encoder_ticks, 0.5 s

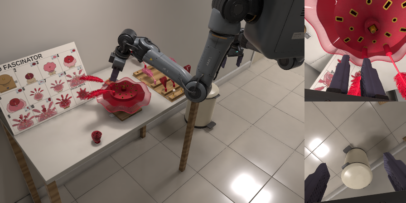R joints 16 -4 -15 74 5 -90 10, 509 -125 822, 0 0 -100, 0 100 0, 94. L joints -7 8 50 114 17 -100 9, 252 637 981, 9 30 -95, -96 28 0, 22. Torso joints 539. Base. Camera -804 737 1703, 75 -21 -63, -23 -97 5
2224,2000,1883,2885,2105,1029,2163,94,1966,2138,2622,3348,2242,916,2150,22,539,0,0,2048

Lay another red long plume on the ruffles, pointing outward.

2225,2000,1883,2884,2105,1029,2163,94,1998,2147,2439,3314,2205,923,2191,17,539,0,0,2048
